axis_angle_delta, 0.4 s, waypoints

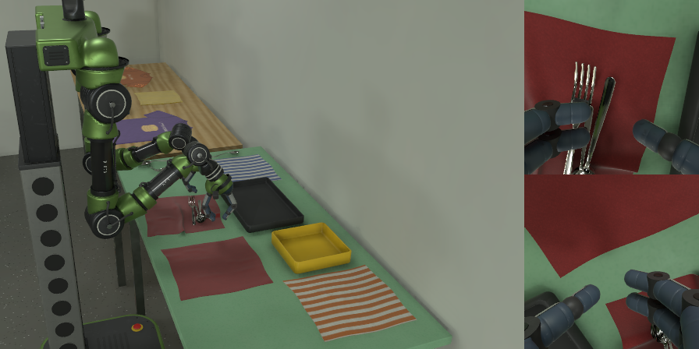R 414 -205 88, 0 -1 -100, -94 33 0, 22, tips 0 -19 144, 12 20 146, -12 20 146. L 418 51 57, 0 0 -100, 100 -4 0, 33, tips 0 26 129, 12 -25 130, -12 -24 130. Base. Camera -42 -1776 1014, 32 84 -43, 94 -35 3

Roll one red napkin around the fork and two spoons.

right position: 0.3 7.2 -2.8; rotation: 0.04 -0.02 1.00 10.8; gripper: 2.7; thumb: 0.0 -0.4 0.2; index: 0.0 0.2 0.1; middle: 0.0 0.2 0.1
left position: 1.6 4.2 0.0; rotation: 0.15 -0.16 -0.98 1.7; thumb: 0.0 0.0 0.0; index: 0.0 0.0 0.0; middle: 0.0 0.0 0.0
base: 0.0 0.0 0.0
